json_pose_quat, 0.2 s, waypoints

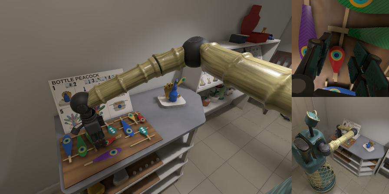R 686 137 836, -1 -14 -99, 100 -3 0, 42. Base. Camera 204 158 1376, 74 -40 -54, -45 -89 4
{"arm": {"position": [0.686, 0.137, 0.836], "rotation": [0.047, 0.715, 0.696, -0.051], "gripper": 0.042}, "base": [0.000, 0.000, 0.000]}

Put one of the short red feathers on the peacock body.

{"arm": {"position": [0.685, 0.135, 0.827], "rotation": [0.056, 0.717, 0.692, -0.059]}}
